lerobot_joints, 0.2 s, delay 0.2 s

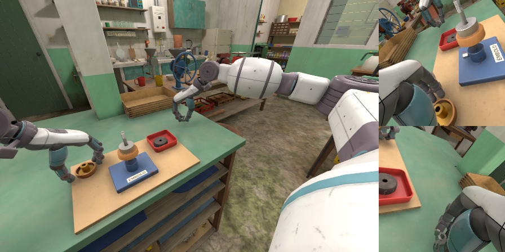R joints -27 92 68 104 101 -58 -16, 674 -523 53, 0 0 -100, 87 50 0, 10, tips 21 42 153, 30 74 154, 6 70 155. L joints 117 30 -75 103 88 -66 -6, 704 -90 39, 0 1 -100, -23 97 1, 64, tips 22 -15 153, 30 -99 154, 5 -100 155. Torso joints 282. Base. Camera 237 -68 393, 56 -64 -52, -75 -66 0
{"right_j1.pos": -27.0, "right_j2.pos": 92.2, "right_j3.pos": 67.9, "right_j4.pos": 104.3, "right_j5.pos": 101.5, "right_j6.pos": -58.4, "right_j7.pos": -16.0, "right_grip.pos": 8, "right_thumb_x.pos": 21.5, "right_thumb_y.pos": 41.6, "right_thumb_z.pos": 152.8, "right_index_x.pos": 30.0, "right_index_y.pos": 74.2, "right_index_z.pos": 154.1, "right_middle_x.pos": 5.8, "right_middle_y.pos": 70.0, "right_middle_z.pos": 154.6, "left_j1.pos": 117.2, "left_j2.pos": 30.5, "left_j3.pos": -74.7, "left_j4.pos": 103.3, "left_j5.pos": 88.4, "left_j6.pos": -65.7, "left_j7.pos": -5.8, "left_grip.pos": 54, "left_thumb_x.pos": 21.7, "left_thumb_y.pos": -15.2, "left_thumb_z.pos": 153.4, "left_index_x.pos": 30.1, "left_index_y.pos": -99.3, "left_index_z.pos": 154.5, "left_middle_x.pos": 5.4, "left_middle_y.pos": -99.8, "left_middle_z.pos": 154.9, "t1.pos": 281.8, "forward.pos": 0.0, "left.pos": 0.0, "turn_left.pos": 0.0}

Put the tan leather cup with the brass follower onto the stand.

{"right_j1.pos": -26.9, "right_j2.pos": 92.2, "right_j3.pos": 67.9, "right_j4.pos": 104.4, "right_j5.pos": 101.4, "right_j6.pos": -58.5, "right_j7.pos": -15.9, "right_grip.pos": 0, "right_thumb_x.pos": 24.0, "right_thumb_y.pos": 55.6, "right_thumb_z.pos": 148.8, "right_index_x.pos": 29.4, "right_index_y.pos": 62.8, "right_index_z.pos": 150.3, "right_middle_x.pos": 6.0, "right_middle_y.pos": 67.2, "right_middle_z.pos": 153.3, "left_j1.pos": 117.2, "left_j2.pos": 30.6, "left_j3.pos": -75.2, "left_j4.pos": 103.3, "left_j5.pos": 88.3, "left_j6.pos": -65.1, "left_j7.pos": -5.9, "left_grip.pos": 42, "left_thumb_x.pos": 21.7, "left_thumb_y.pos": -20.5, "left_thumb_z.pos": 153.4, "left_index_x.pos": 30.1, "left_index_y.pos": -91.2, "left_index_z.pos": 154.5, "left_middle_x.pos": 5.4, "left_middle_y.pos": -90.5, "left_middle_z.pos": 154.9, "t1.pos": 281.6, "forward.pos": 0.0, "left.pos": 0.0, "turn_left.pos": 0.0}
